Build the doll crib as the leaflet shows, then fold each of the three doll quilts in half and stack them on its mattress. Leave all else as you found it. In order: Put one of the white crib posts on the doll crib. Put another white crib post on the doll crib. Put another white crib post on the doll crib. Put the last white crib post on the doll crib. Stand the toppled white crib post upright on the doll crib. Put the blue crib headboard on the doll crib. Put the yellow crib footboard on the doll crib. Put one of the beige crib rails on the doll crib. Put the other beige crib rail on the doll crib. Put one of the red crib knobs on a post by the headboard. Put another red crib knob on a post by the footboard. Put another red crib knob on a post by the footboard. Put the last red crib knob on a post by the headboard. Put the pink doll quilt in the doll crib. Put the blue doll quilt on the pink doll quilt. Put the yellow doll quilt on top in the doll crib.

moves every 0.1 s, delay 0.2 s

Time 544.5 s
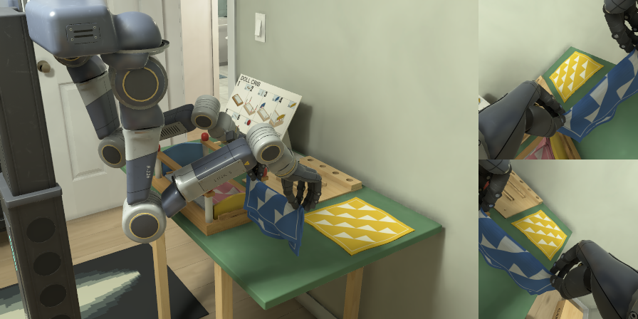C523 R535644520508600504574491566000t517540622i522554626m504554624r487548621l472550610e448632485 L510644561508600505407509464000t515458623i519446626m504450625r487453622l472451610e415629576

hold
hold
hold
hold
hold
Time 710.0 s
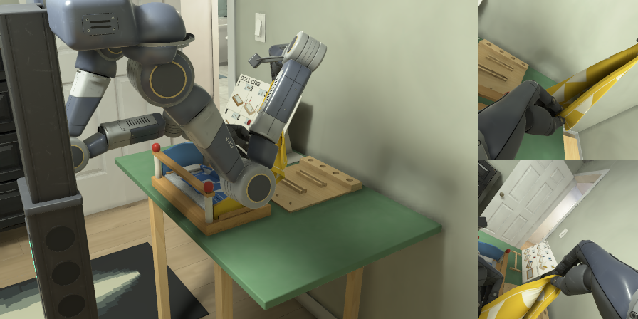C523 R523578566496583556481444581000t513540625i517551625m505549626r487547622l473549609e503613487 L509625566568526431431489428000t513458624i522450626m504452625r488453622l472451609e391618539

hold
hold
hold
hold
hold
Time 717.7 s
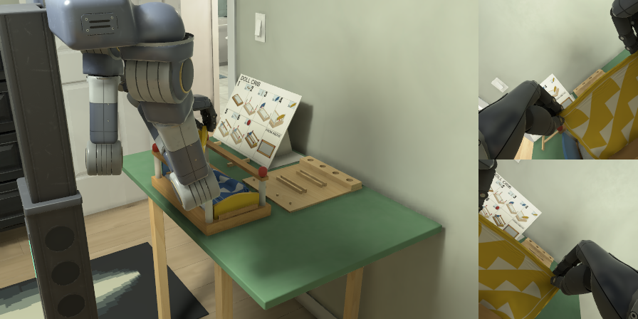C523 R475618587535590527568456559000t514540625i517551625m505548626r487547622l473549609e474621498 L447618626540590520418544464000t513457623i522450626m504451625r488453622l472451609e412624546

R503511500499500501500 L503511500499500502500
R506508502498500503500 L507508503498501503500
R509505504498500504500 L509505506498500503500
R511503506498500504500 L511503507498500503500
R511503506498500503500e507497505 L512502507498500504500
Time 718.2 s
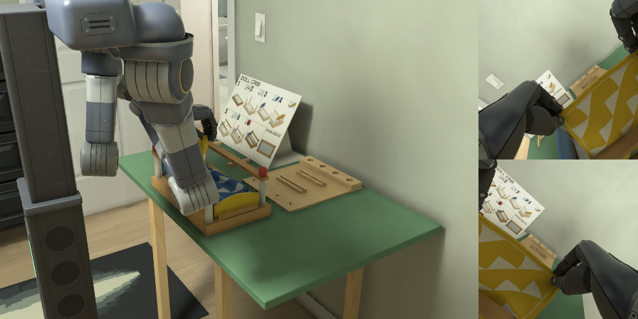C523 R476625588533591525569459559000t514540625i517551625m505548626r487547622l473549609e474622495 L448625627537591518417541463000t513457623i522450626m504451625r488453622l472451609e410623543

R510503505498500503500 L511503506498500504500
R509505504498500503500 L510504505498500503500
R508506504498500503500 L509506505498500503500
R508507504498500504500 L509507505498501504500
R509508504498500504500 L509508504498501504500
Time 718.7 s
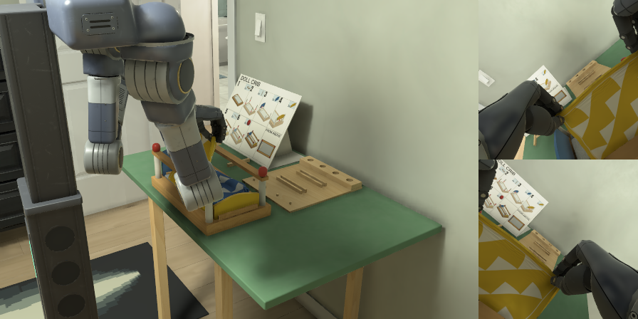C523 R481628591527594522571466561000t514540625i517551625m505548626r487547622l473549609e477620497 L454627631531594514414534462000t513457623i522450626m504451625r488453622l472451609e411625550

R508508504498500503500 L508508504499500503500
R508509503498500503500 L508508505499500503500
R508508503498500503500 L509507505498500503500
R508508504498500503500 L509508504498500503500
R508508504498499503500 L508508504499500503500
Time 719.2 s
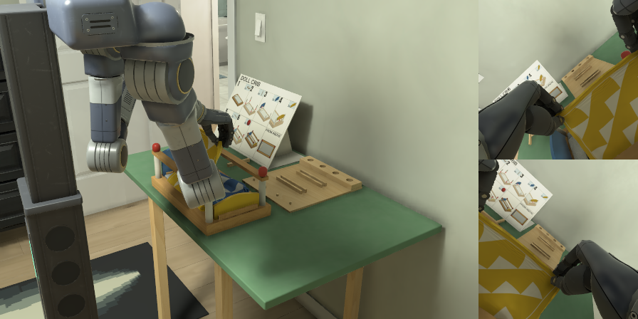C523 R486633594520596517573473562000t514540625i517551625m505548626r487547622l473549609e478620498 L459632634524596511412527461000t513456623i522450626m504451625r488453622l472451609e412626555

R508508504499499503500 L508508505498500503500
R508508503499500503500 L508508505498500503500
R508509503498500503500 L509508504499500502500
R508509504498500502500 L508508504499500502500
R507508504499500502500 L507507504499500502500
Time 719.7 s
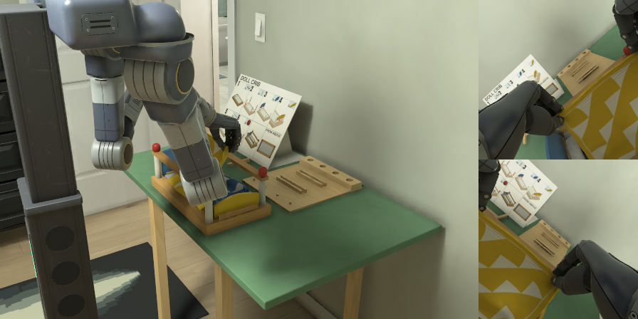C523 R490638597514598514574480564000t514540625i517551626m505548626r487547622l473549609e479619500 L464637637519598506410520460000t513456623i522450626m504451625r488453622l472451609e414626560

R506506503499500502500 L506506503499500502500
R505505501 L505505502499501502500
R503504500500500501500 L503503502
L501501500
L500500499
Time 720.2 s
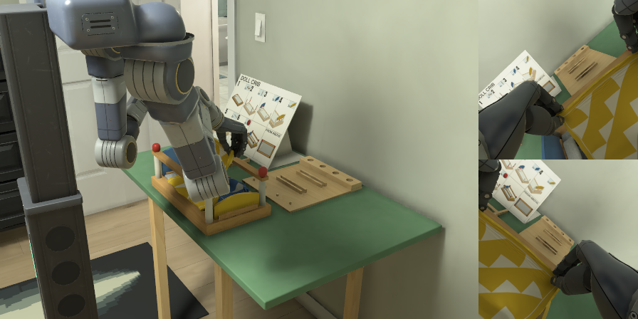C523 R494642599510599511575485564000t514540625i517552626m505548626r487547622l473549609e480618501 L468642640515599504409515460000t513456623i522450626m504451625r488453622l472451609e416626563

R500499499
hold
hold
hold
hold
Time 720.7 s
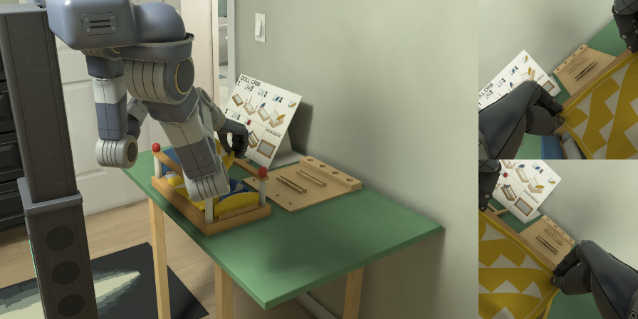C523 R494643600510599512575485564000t514540625i517552626m505548626r487547622l473549609e481618501 L468642640514599504409515461000t513456623i522450626m504451625r488453622l472451609e416626563

R501499499 L501499499
R502499500499500500500 L502499500
R504500501 L504499502500500501500
R506500503500500501500 L506499503
R508499504 L507499504499500501500
R508499503 L508499504
R508500503499500501500 L508499504
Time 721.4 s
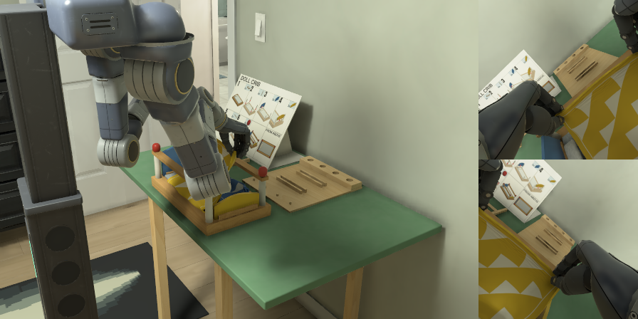C523 R496643601509599511575486564000t514540625i517552626m505548626r487547622l473549609e481617502 L470642641514599504409514461000t513456623i522450626m504451625r488453622l472451609e417626565

R508499504 L507499504
R508499504 L507499504500500501500
R507500503 L508499504
R507499503500500501500 L507499504
R506499503 L506499503499500501500
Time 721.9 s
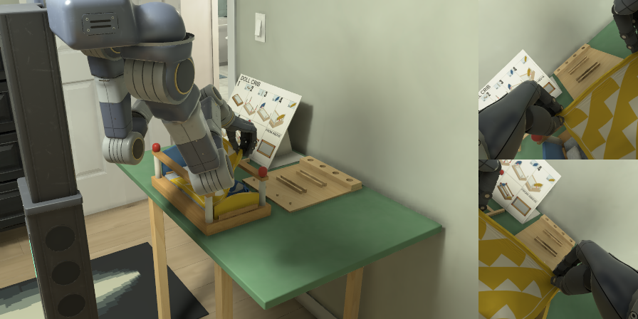C523 R501643604508599510575488565000t514540625i517552626m505548626r487547622l473549609e483615505 L475642644512599503409512461000t513456623i522450626m504451625r488453622l472451609e420626569

R505499502 L505499502
R503500500 L503500501
R501499499500500500500 L501499500
hold
hold
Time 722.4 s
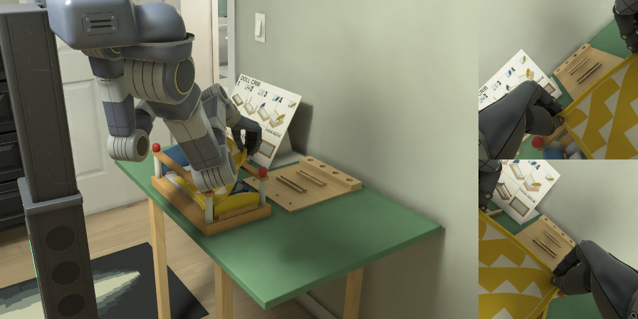C523 R504643606507599510576489565000t514540625i517552626m505548626r487547622l473549609e484614506 L478643646511599501409511460000t513456623i522450626m504451625r488453622l472451609e422626572

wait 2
R501499499
R502499500
R504500501 L500499499
R505500501499500501500 L500499499500500501500
R505500501 L501499498
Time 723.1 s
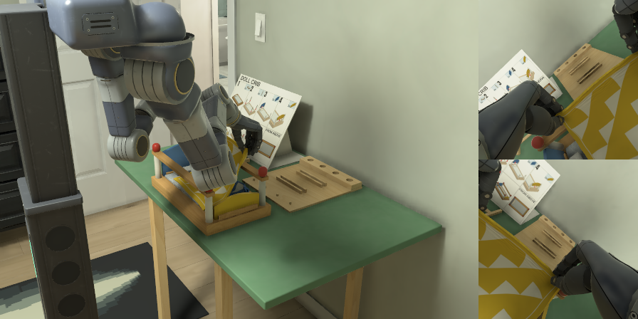C523 R504643606507599509575489565000t514540625i517552626m505548626r487547622l473549609e484614507 L478643646511599502409511460000t513456623i522450626m504451625r488453622l472451609e422626572

R505500501
R504499500
R503499500
L500500499
L500500499
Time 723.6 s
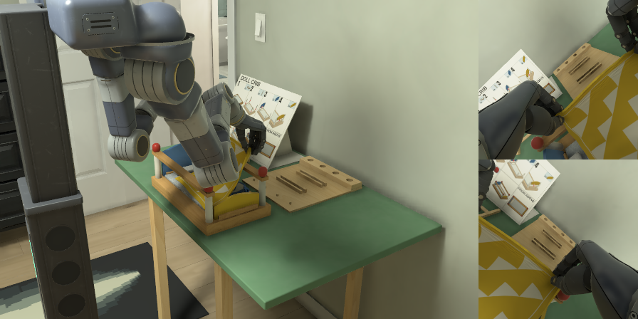C523 R507643607506599508576490565000t514540625i517552626m505548626r487547622l473549609e485613508 L479643646510599501409510460000t513456623i522450626m504451625r488453622l472451609e422626573

L499499499499500501500
hold
L500499499500500500500
hold
hold
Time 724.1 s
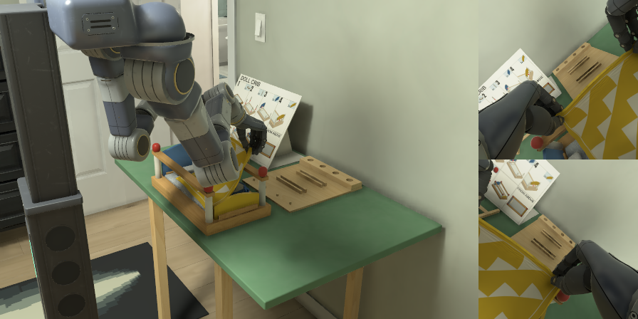C523 R508643608506599508576490565000t514540625i517552626m505548626r487547622l473549609e486612509 L479643646509600501409509460000t513456623i522450626m504451625r488453622l472451609e423625573

R499502498 L499502499
R498505498500500501500 L499505499
R497508497 L499508499
R496510496 L499510499
R495512496499500500500 L500511499500500501500
R493513495499500501500 L500511499
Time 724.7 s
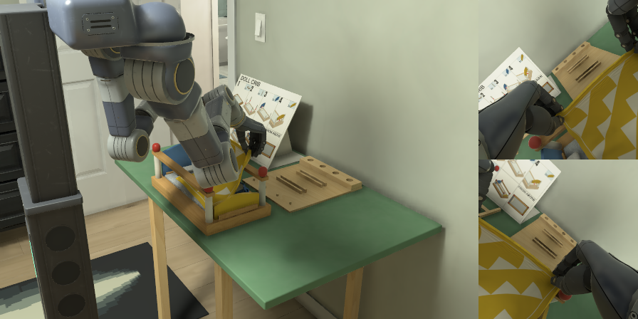C523 R507645607505600508576491565000t514540625i517552626m505548626r487547622l473549609e485613508 L479645646510600501409509460000t513456623i522450626m504451625r488453622l472451609e422626572

R492511495 L499510499499500501500
R492508495499500502500 L499508499499500502500
R491505494498499502500 L498505499499500502500
R490504493498499503500 L496503497498500502500
R488502493498500504500 L491502495498500504500
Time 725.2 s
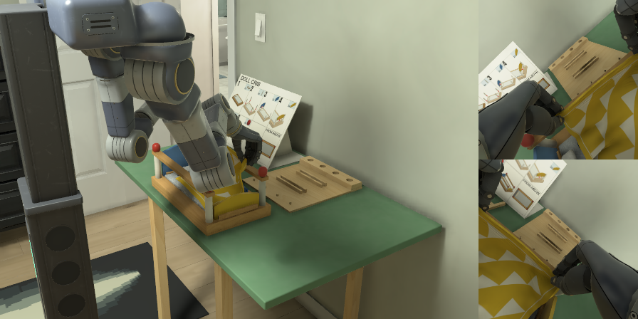C523 R503652606503600507576493565000t514540625i517552626m505548626r487547622l473549609e483614506 L478652646507600499409506460000t513456623i522450626m504451625r488453622l472451609e422626571

R487501493497500504500 L488501494498500505500
R487501494497500505500 L487501494497501505500
R487502494497500505500 L487502494497501504500
R487503494497500504500 L488502494497500504500
R488503493497500504500 L488503494497500505500
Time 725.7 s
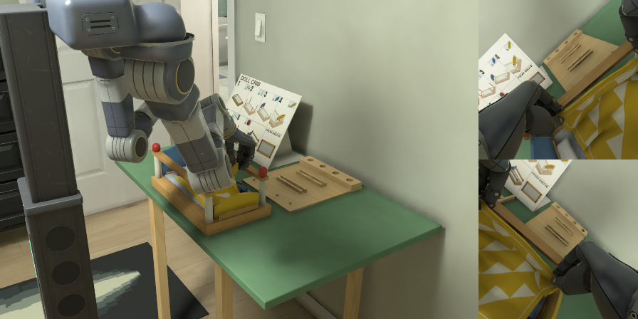C523 R497654602495600502576502565000t514540625i517552626m505548626r487547622l473549609e482615505 L474653644500600495408498461000t513456623i522450626m504451626r488453622l472451609e422626571

R488503493498500505500 L489503494497500505500
R488504493497500505500 L489503494497500505500
R489505493497499505500 L489504494497500504500
R490505494497499504500 L490505494497501504500
R490506494497500505500 L490507494497501505500
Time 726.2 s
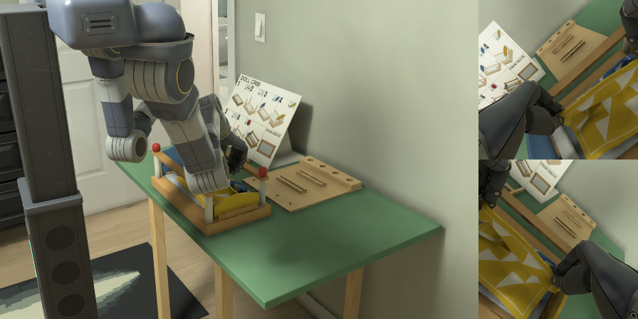C523 R489656599487599497575512565000t514541625i517552626m505548626r487547622l473549609e481616505 L467655641491599489409488461000t513456623i522449626m504451626r488453622l472451609e421626571

R490507495497500505500 L490507495498500505500
R490509494497500505500 L490508495497500505500
R491509494497500505500 L491509495497500504500
R492510495497499505500 L492509495498500504500
R493511495497499504500 L492510495498500504500
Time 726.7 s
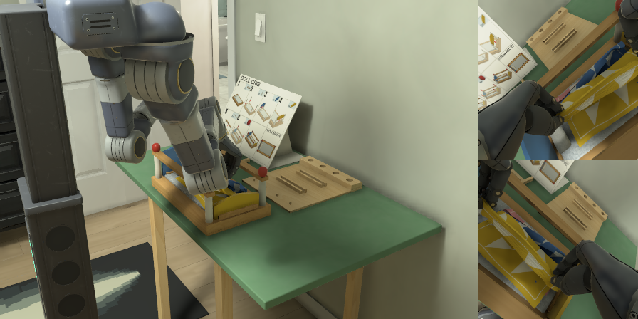C523 R484660596478597491573523565000t514541625i517552626m505549626r487547622l473549609e479616505 L461660638482597484410477463000t513456623i522449626m504451626r488453622l472451609e421626571

R493511495497500504500 L493511496498501504500
R493511496498500504500 L494511496498501503500
R494512496498500504500 L494512496498500503500
R495513495498500503500 L494512496498500503500
R495512496498500503500 L495512496499500502500
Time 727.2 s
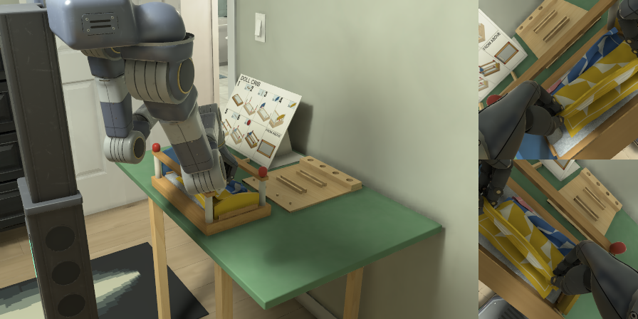C523 R479666594469594485570533564000t514541625i517552626m505549626r487547622l473549609e479616506 L457666636476595480412470465000t513456623i522449626m504451626r488453622l472451609e420626570

R496513496498500503500 L496512496499500502500
R497511497498500502500 L496511497
R497509497499500502500 L497509498500500501500
R498507498500500502500 L498507498500500501500
R499505498499500501500 L499505498
